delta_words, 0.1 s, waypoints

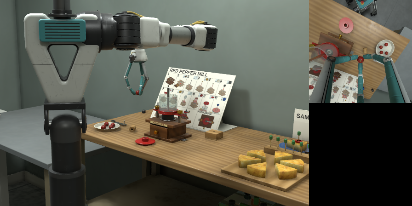R -72 371 1911, 0 100 1, -66 -1 75, 18, tips 0 -15 198, 13 7 198, -14 8 198. Base. Camera 566, 0 21 98, 100 -1 0

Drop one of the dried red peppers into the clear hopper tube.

R right 80 up 30 near 30 cw 15 close 14t500508497i488493496m512493496 B500500500
